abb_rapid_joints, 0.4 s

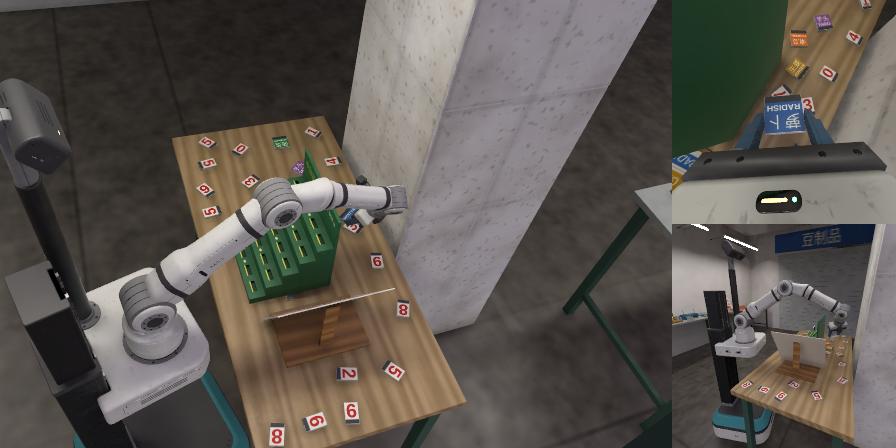R joints 7 50 66 34 75 50, 724 37 199, -5 55 -83, 94 30 14, 57. Torso joints 478. Base. Camera -121 -819 1572, 43 48 -77, 82 -56 11
MoveAbsJ [7.3,50.2,66.1,34.2,74.7,50.1], vmax, fine, tool0;
g_MoveTo 56.7;
Set_torso [478.0];
Set_base [0.0,0.0,0.0];

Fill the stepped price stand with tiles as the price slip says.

MoveAbsJ [1.0,33.9,73.0,23.0,65.9,55.8], vmax, fine, tool0;
g_MoveTo 47.2;
